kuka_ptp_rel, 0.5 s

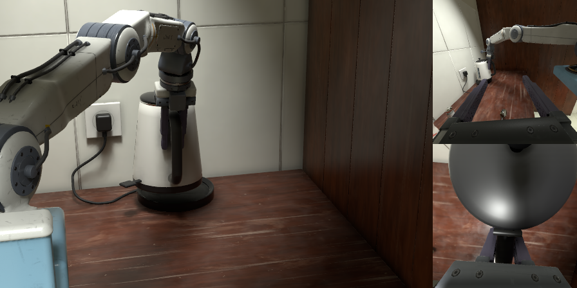R joints 32 71 32 8 69 146, 845 -503 173, 18 4 -98, 0 -100 -4, 24. L joints 15 32 144 86 86 5, 577 14 327, 19 -98 -7, -98 -20 2, 80. Torso joints 803. Camera -587 -282 705, 92 -20 -35, -22 -98 -1

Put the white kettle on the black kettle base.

R: PTP_REL {A1 -1.00, A2 6.21, A3 -6.78, A4 -1.47, A5 -0.24, A6 8.22}
R: GRIP(0.0)
